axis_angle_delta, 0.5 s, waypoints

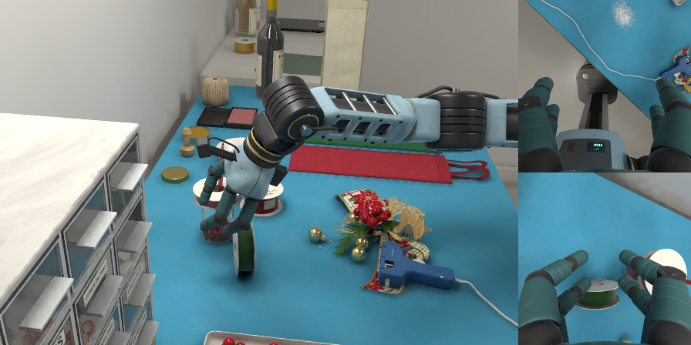R 642 -560 116, 27 -43 -86, -48 -84 27, 34, tips 19 -26 131, 19 24 131, -19 25 131, -19 -25 131. L 444 -72 325, 0 0 -100, 0 -100 0, 112, tips 19 66 131, 19 -66 131, -19 -66 131, -19 66 131. Camera 1066 73 594, -55 -69 -47, -79 61 3

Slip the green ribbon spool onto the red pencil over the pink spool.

right position: 0.1 0.5 -3.9; rotation: -0.93 -0.34 0.16 0.7; gripper: 3.0; thumb: 0.0 0.3 -0.1; index: 0.0 -0.1 0.0; middle: 0.0 -0.1 0.0; ring: 0.0 0.2 0.1
left position: -0.1 -0.1 0.0
